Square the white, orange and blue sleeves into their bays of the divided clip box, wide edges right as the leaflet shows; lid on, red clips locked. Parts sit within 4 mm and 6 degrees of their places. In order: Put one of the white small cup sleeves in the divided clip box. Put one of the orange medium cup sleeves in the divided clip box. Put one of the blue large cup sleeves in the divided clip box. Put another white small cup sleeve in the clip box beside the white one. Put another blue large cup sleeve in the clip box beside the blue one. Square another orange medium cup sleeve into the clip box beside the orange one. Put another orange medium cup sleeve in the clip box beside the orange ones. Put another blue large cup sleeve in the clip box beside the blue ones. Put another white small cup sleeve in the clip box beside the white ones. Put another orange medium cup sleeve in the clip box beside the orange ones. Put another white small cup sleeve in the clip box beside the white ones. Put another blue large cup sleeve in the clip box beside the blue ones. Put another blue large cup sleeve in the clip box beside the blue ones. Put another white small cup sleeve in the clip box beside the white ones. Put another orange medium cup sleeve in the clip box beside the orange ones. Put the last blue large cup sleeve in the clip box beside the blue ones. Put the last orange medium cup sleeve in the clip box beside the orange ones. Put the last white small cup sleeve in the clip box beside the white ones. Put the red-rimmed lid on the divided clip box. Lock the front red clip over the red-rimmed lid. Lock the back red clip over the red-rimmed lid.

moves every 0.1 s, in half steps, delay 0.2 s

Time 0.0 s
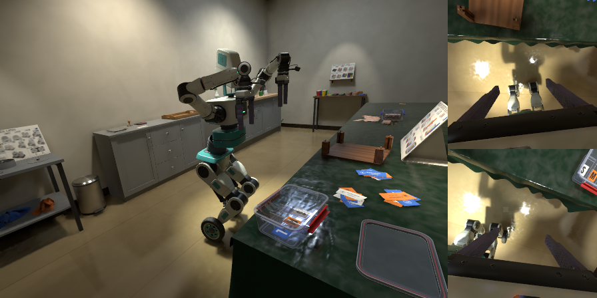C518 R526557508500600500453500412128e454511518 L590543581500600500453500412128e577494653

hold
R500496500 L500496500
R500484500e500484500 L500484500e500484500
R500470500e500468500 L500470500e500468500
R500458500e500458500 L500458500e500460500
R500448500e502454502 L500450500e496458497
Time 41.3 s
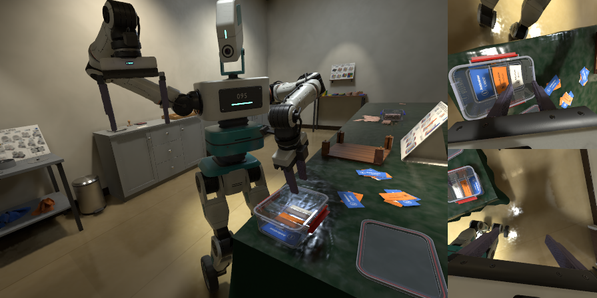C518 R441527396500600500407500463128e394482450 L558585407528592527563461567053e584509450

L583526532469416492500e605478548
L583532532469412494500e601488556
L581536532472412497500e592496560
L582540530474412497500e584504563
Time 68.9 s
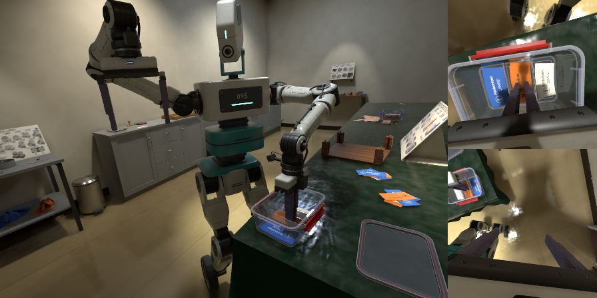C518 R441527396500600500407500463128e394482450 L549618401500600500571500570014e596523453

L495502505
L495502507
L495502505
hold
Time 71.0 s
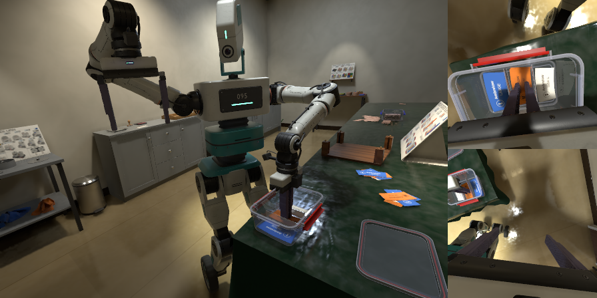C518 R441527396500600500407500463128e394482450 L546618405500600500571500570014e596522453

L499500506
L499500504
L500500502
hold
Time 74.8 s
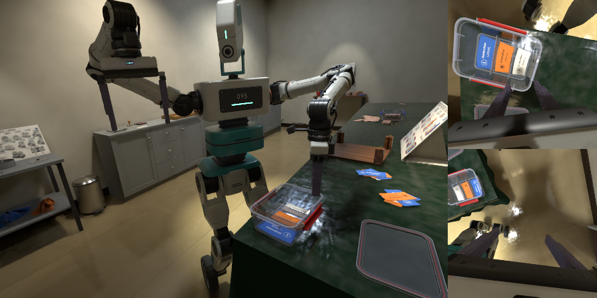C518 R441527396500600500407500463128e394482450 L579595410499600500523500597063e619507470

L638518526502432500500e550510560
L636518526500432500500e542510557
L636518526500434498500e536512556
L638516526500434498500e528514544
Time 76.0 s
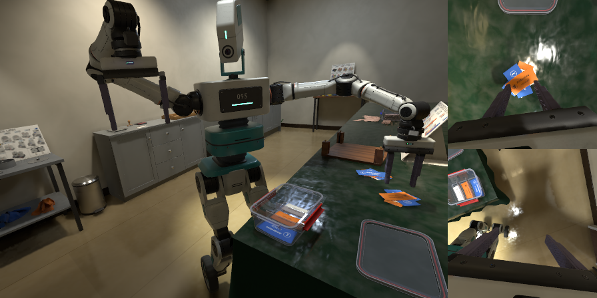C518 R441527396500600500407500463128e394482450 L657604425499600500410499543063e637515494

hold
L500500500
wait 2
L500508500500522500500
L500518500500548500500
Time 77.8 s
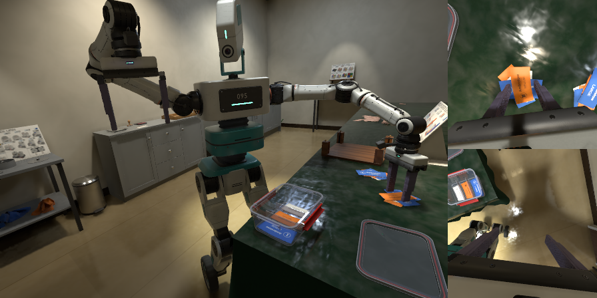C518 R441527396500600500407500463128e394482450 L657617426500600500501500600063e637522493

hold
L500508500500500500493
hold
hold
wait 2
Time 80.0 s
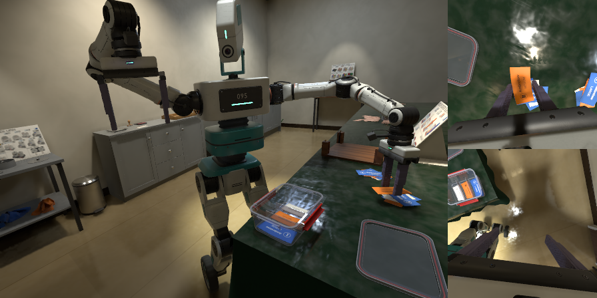C518 R441527396500600500407500463128e394482450 L642606419501600500513500599054e636516490

L368472436500526502500e448486431
L364478444500526500500e442490432
L360484453500528500500e439494437
L356488463500528502500e436492443
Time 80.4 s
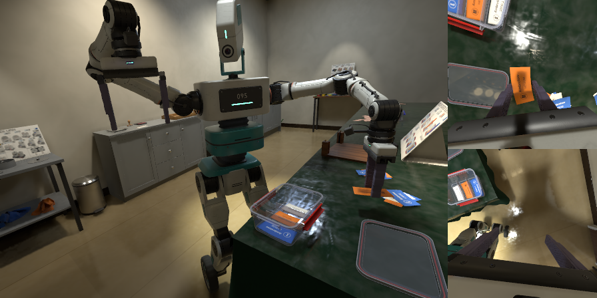C518 R441527396500600500407500463128e394482450 L613598404500600500533500594054e626512476

L354492476500526502500
L351496490500526502500
L353502511500528502500e442498463
L361506526500526500500e443492469
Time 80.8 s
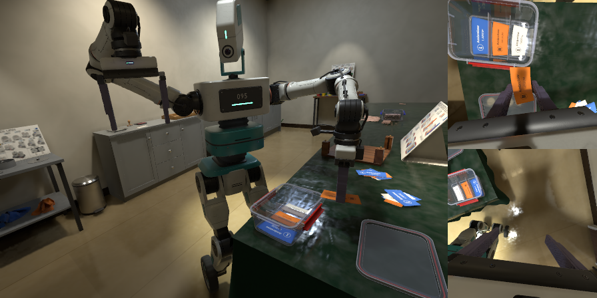C518 R441527396500600500407500463128e394482450 L582595396501600500552500586054e611510462

L388508532500520500500e457494480
L423506530500516502500
L462502519
L489502506
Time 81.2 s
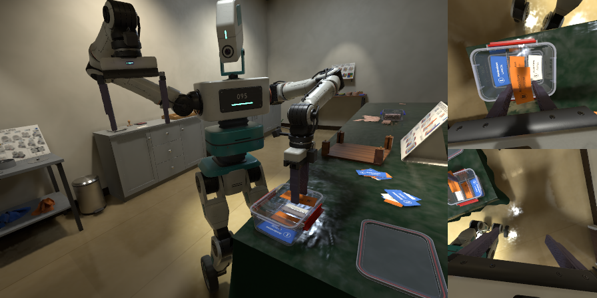C518 R441527396500600500407500463128e394482450 L552596400501600500567499574054e599509455

L498500500
hold
L500500500
hold
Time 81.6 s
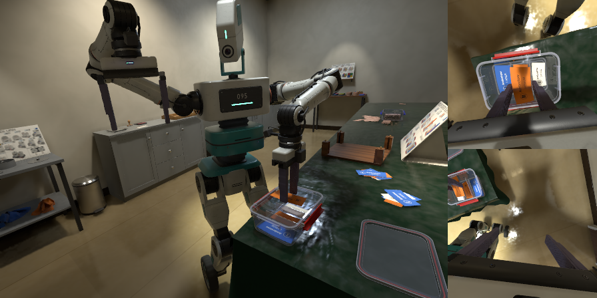C518 R441527396500600500407500463128e394482450 L547596403500600500570500572054e597509455

hold
L500542500500502500506
L502578500
L502572500e491532492
L500544500e493520495
L500520500e496510497
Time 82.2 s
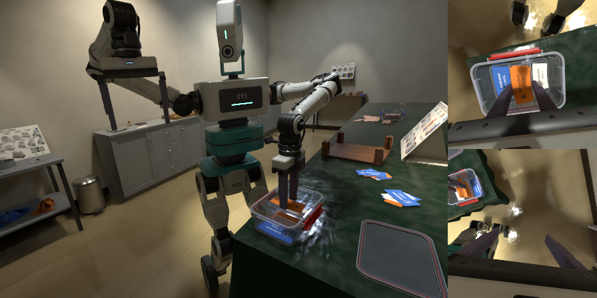C518 R441527395500600500407500463128e394482450 L547607403500600501570500571054e596516453

L500506500e500502500
hold
hold
hold
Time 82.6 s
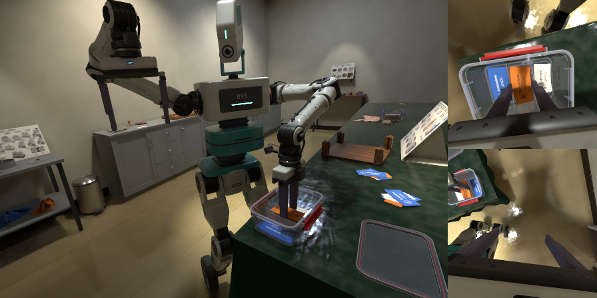C518 R441527396500600500407500463128e394482450 L547611403500600500570500571055e596517453

hold
L500500500500500500510
L500500500500500500503
hold
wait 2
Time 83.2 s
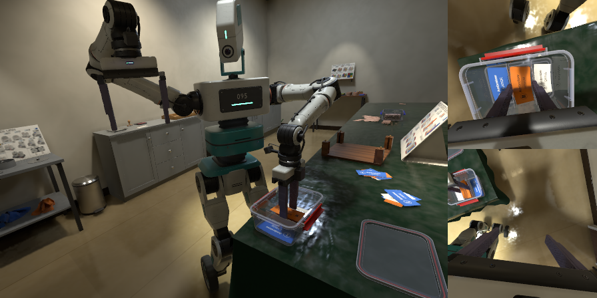C518 R441527396500600500407500463128e394482450 L547611403500600500570500571065e596517453

hold
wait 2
L500480500
L500458500
L500436500
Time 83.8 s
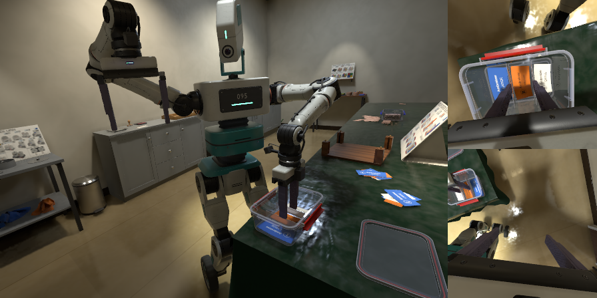C518 R441527396500600500407500463128e394482450 L547610403500600500570500571058e596517453

L508428501500496500511
L547446509500472500500e536462523
L592474518502448500500e562470538
L622490523502432500500e581484554
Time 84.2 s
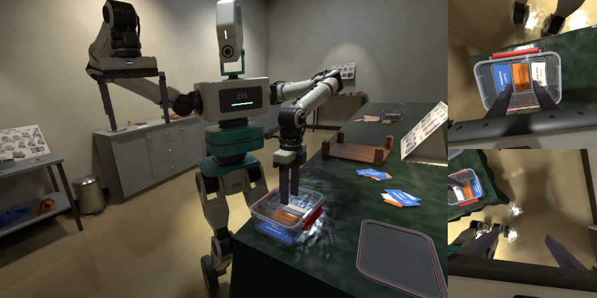C518 R441527396500600500407500463128e394482450 L551596403500600499564500577058e601508457

L636496526500424500500e582490560
L640500527500422500500e575490565
L640504527502422500500e567496566
L640508527502422500500e559504564
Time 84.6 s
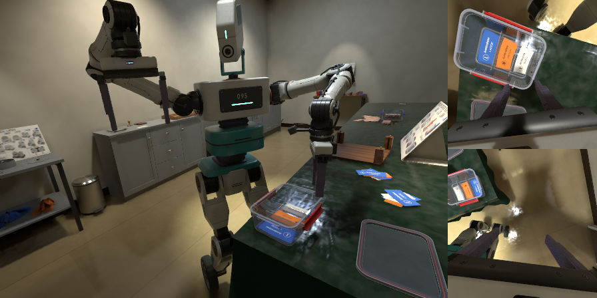C518 R441527396500600500407500463128e394482450 L576594408500600499520501598069e615506466

L640512527500422498500e550506560
L640514527500422498500e541508555
L638514524500422498500e533510549
L638518524500422500500e527514540
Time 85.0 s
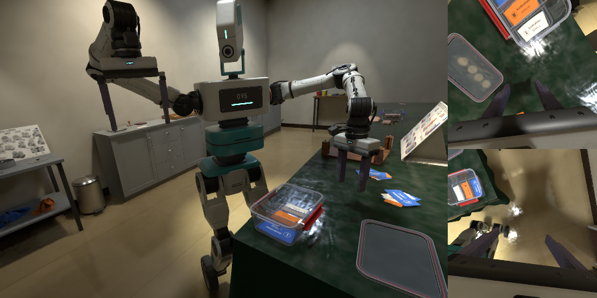C518 R441527396500600500407500463128e394482450 L611597415500600500454500589069e630507484

L638524526502422500500
L638530526500422498500
L630536525500426498500
L604536520500440498500e502526498
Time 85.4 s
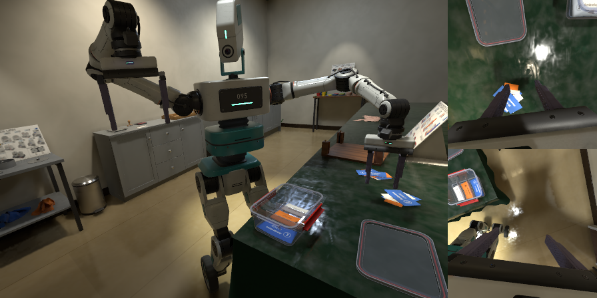C518 R441527396500600500407500463128e394482450 L641602420499600500412500547069e636511492

L571532513500456498500e497516493
L536518505498478498500e499510494
L512506500498494498500e501504496
Le502504500
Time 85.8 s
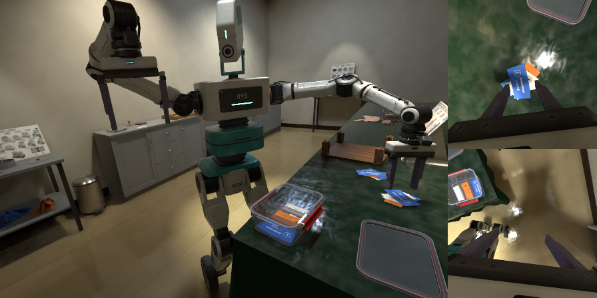C518 R441527396500600500407500463128e394482450 L658608424500600500401500514069e636516491

hold
L500500500500500500500
hold
hold
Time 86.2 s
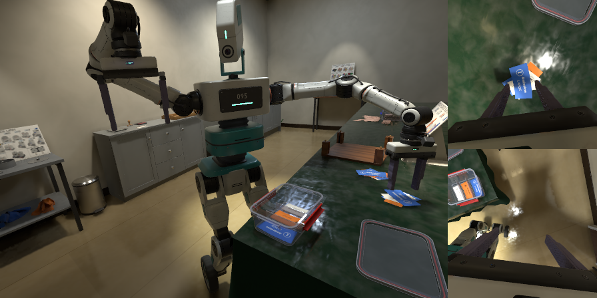C518 R441527396500600500407500463128e394482450 L658608424500600500401500514069e636516491

hold
L504532503500498500500
L507558503500496500500
L506552501
L502528500
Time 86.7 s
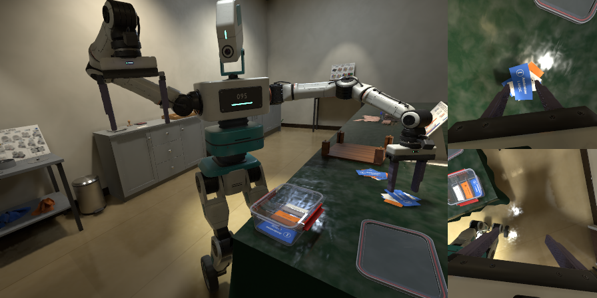C518 R441527396500600500407500463128e394482450 L659615424500600500401500512069e636520490

L500510500
hold
hold
L500506500500500500492
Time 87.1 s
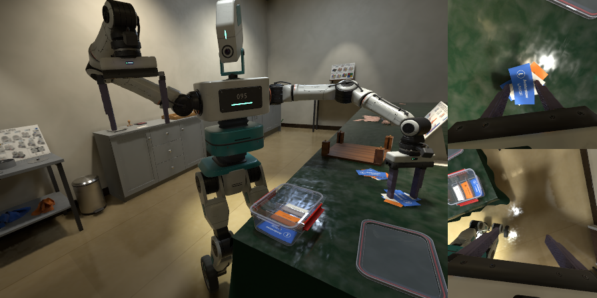C518 R441527396500600500407500463128e394482450 L660618424500600500401500512069e635522489

hold
hold
hold
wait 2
L500506502500500500496
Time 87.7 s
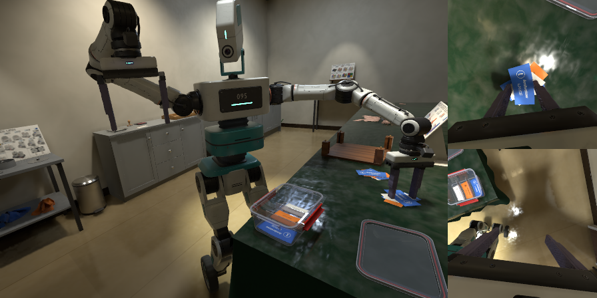C518 R441527396500600500407500463128e394482450 L659618424500600500401500512061e635522489

hold
L500506502500500500496
hold
hold
L500492502502500500490
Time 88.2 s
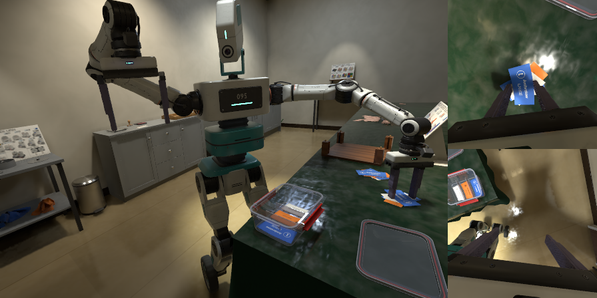C518 R441527396500600500407500463128e394482450 L659618424500600499401500512060e635522489

L494478497500498500500e500482502
L460462476498490502500e497470493
L421454454495482505500e493468484
L397452432495476507500e482472468
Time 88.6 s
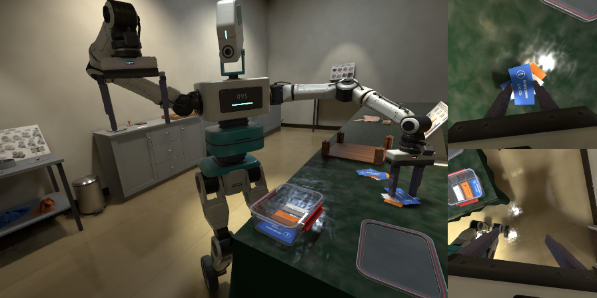C518 R442527396500600500407500463128e394482450 L658615423500600499400500510059e635520490

L390456416494472509500e470480454
L384460413494472509500e462484442
L382462414494472509500e456484441
L379468418494472511500e454488444
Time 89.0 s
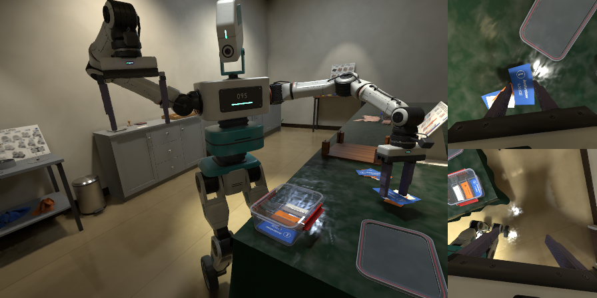C518 R441527396500600500407500463128e394482450 L632604405495600494401494488059e629513480

L374470423494472511500e451488448
L368474434494472511500e452488452
L361476447496472511500e453486460
L358480463496472511500e455480467
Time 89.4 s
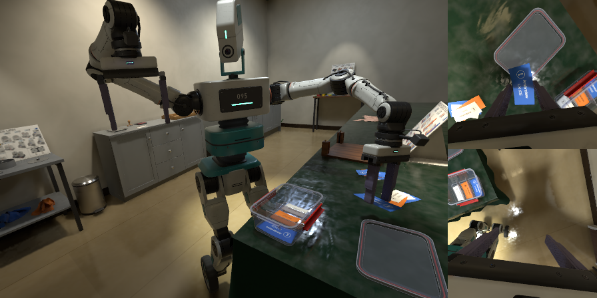C518 R441527396500600500407500463128e394482450 L604597388489599489406486468059e618510468

L356486477495472513500e462482474
L352490496495472513500e465478479
L353494513497472514500e465472483
L356498532497474514500e466466487
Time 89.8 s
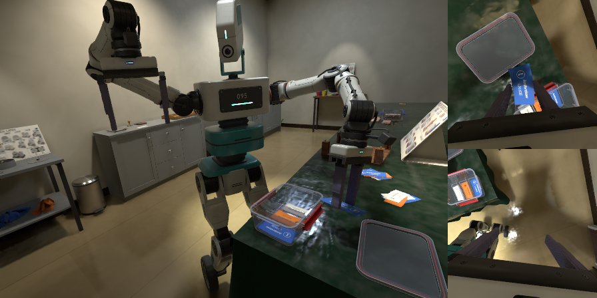C518 R441527396500600500407500463128e394482450 L572594383484597483417477449059e609506462

L365502544497474514500e467464492
L394504545500478512500e469466494
L426504537500484510500e476476496
L461502521
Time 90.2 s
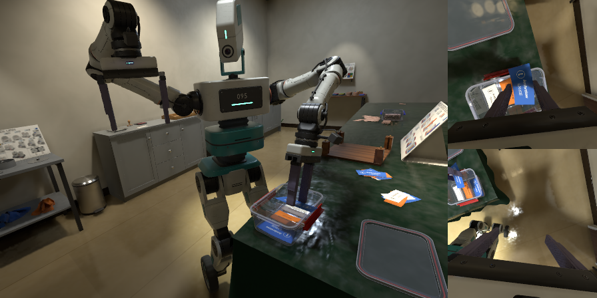C518 R441527396500600500407500463128e394482450 L546594390479595478429470436059e602500460

L488502508
hold
hold
hold
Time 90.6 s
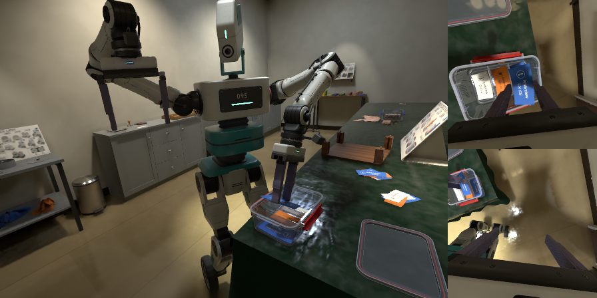C518 R441527396500600500407500463128e394482450 L538594394477595477434467433059e599496459

L492538490500498500507
L485572481
L485568481500500500500
L490542488
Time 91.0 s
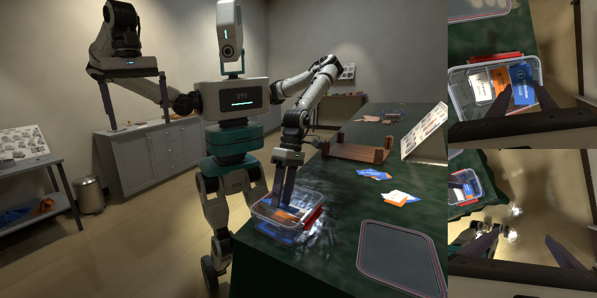C518 R441527396500600500407500463128e394482450 L537600393477595477434468432059e598498458

L495520495
hold
hold
hold
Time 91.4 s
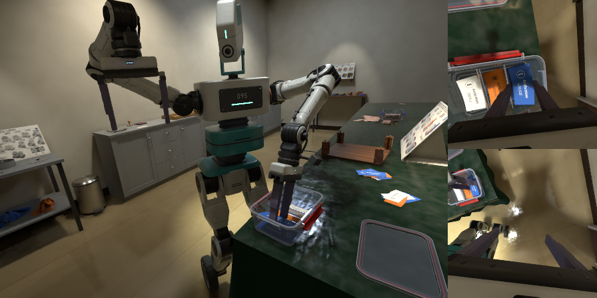C518 R441527396500600500407500463128e394482450 L535608390477595477434468432060e594506454

hold
hold
L500500500500500500510
L500500500500500500503
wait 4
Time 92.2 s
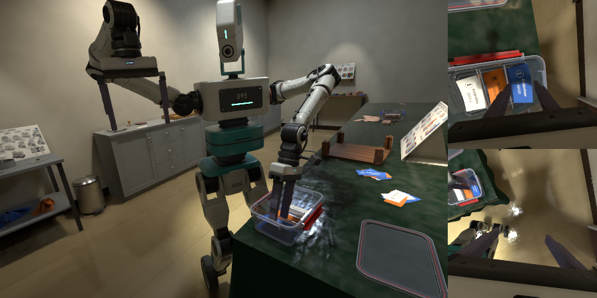C518 R441527396500600500407500463128e394482450 L535608390477595477434468432063e594506454

L505482505e503480507
L510460510
L516438513
L523430519500504498496
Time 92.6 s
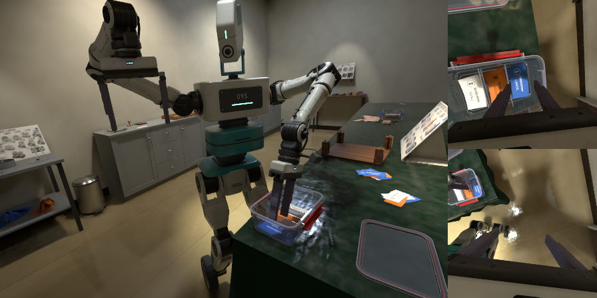C518 R441527395500600500407500463128e394482450 L536604391477595477434467432063e595502455

L560452526500522492500
L602480532497542485500e571490544
L631498537496554481500e581502554
L643506539498560479500e582514560
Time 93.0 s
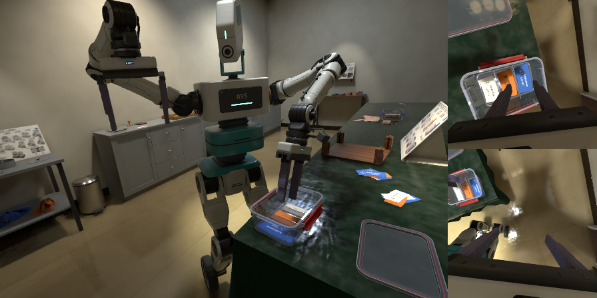C518 R441527396500600500407500463128e394482450 L550593397479595479422471445059e607496464

L647512542500564480500e576522561
L649516543499564482500e568524562
L649520543499564482500e559526562
L649522541499566482500e548526556
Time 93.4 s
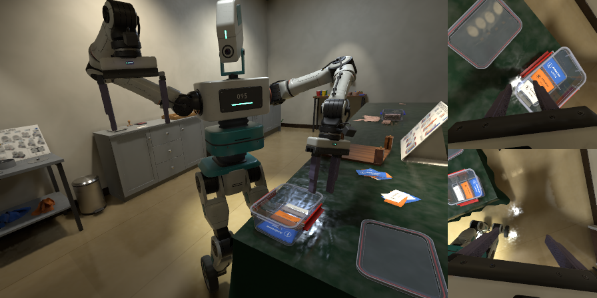C518 R441527396500600500407500463128e394482450 L582595406485598485402483488059e624500478

L647522540501566482500e541526553
L645522540503564482500
L645524540503566484500
L647526540505566487500
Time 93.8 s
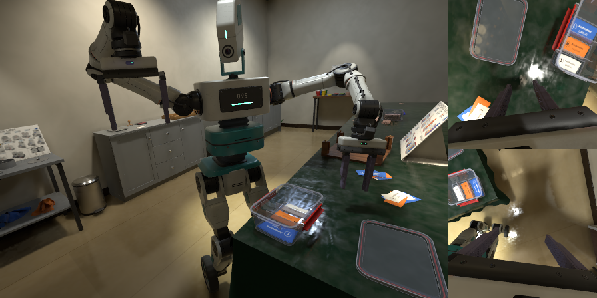C518 R441527396500600500407500463128e394482450 L610599414490599490405493530059e632505487

L647530540505566487500
L641530539505564487500
L614526532506552491500
L581520522505538493500
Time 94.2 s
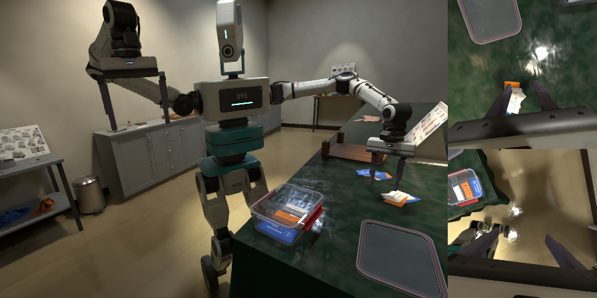C518 R441527396500600500407500463128e394482450 L646606424497600498435500576059e638515496

L541512508501522494500
L514504503
hold
hold
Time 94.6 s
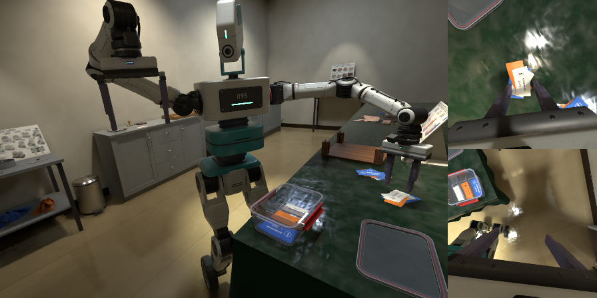C518 R441527396500600500407500463128e394482450 L657609427499600500450500587059e638518496

hold
hold
L500530498
L503558496e491522482
L502552498
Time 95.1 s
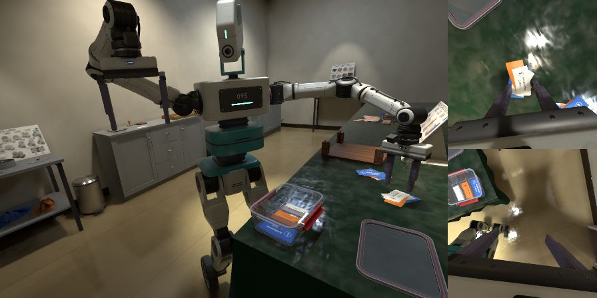C518 R441527396500600500407500463128e394482450 L657609427500600500450500587059e638519495

L500526498
L500510500
hold
hold
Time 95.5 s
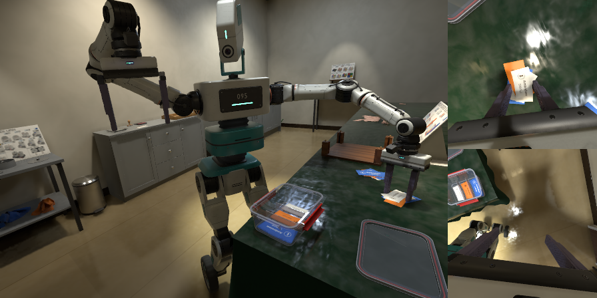C518 R441527396500600500407500463128e394482450 L658618427500600500450500587058e637522493

hold
hold
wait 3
L500502502
L500498502502500500494
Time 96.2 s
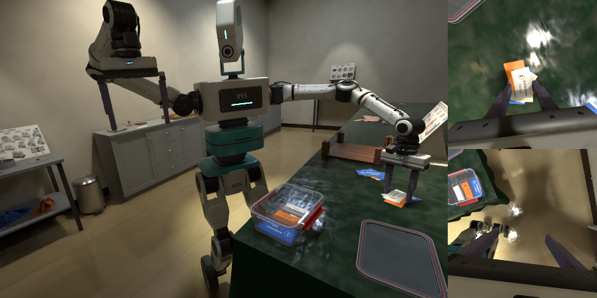C518 R441527396500600500407500463128e394482450 L658618427500600499450501587058e637522493

L500496502
hold
hold
hold
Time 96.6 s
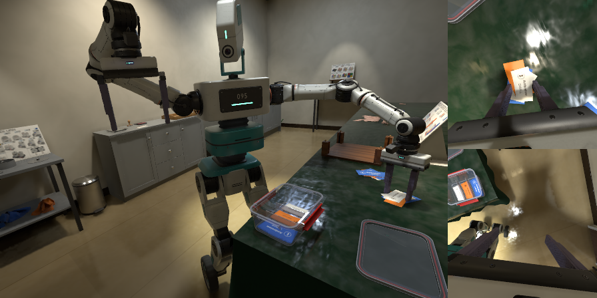C518 R441527396500600500407500463128e394482450 L658618427500600500450500587052e637521493

L500504500
L498508500
L498508500
hold
